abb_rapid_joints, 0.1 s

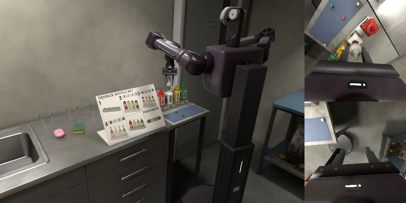R joints 130 53 -132 124 -71 14 -41, 402 -240 207, 0 0 -100, 26 -97 0, 64. L joints 115 33 -119 99 -73 18 121, 501 165 210, 0 0 -100, 53 84 0, 38. Torso joints 872. Base. Camera -947 912 751, 85 -36 -39, -38 -92 1
T_ROB_R: MoveAbsJ [130.0,53.2,-131.6,123.9,-70.8,14.4,-40.5], vmax, fine, tool0;
T_ROB_R: g_MoveTo 64.1;
T_ROB_L: MoveAbsJ [115.5,33.3,-118.9,98.8,-72.9,18.4,120.6], vmax, fine, tool0;
T_ROB_L: g_MoveTo 37.8;
Set_torso [871.8];
Set_base [0.0,0.0,0.0];

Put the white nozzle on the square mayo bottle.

T_ROB_L: MoveAbsJ [114.8,33.3,-119.0,98.8,-72.4,17.7,120.8], vmax, fine, tool0;
T_ROB_L: g_MoveTo 28.4;
